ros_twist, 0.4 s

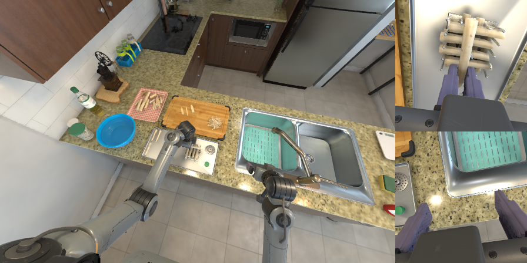R 429 -231 1161, 50 0 -87, 0 -100 0, 94. L 506 146 1023, 0 0 -100, -100 0 0, 13. Base. Head 15 63. Camera 221 16 1814, 44 12 -89, 26 -97 0

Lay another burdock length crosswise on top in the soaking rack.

right_twist: {linear: {x: 0.000, y: 0.000, z: 0.000}, angular: {x: 0.00, y: 0.00, z: 0.00}}
right_gripper: {position: 0.094}
left_twist: {linear: {x: 0.003, y: 0.000, z: -0.100}, angular: {x: 0.00, y: 0.00, z: 0.00}}
left_gripper: {position: 0.018}
cmd_vel: {linear: {x: 0.000, y: 0.000}, angular: {z: 0.000}}
head: {pan: 0.00, tilt: 0.00}
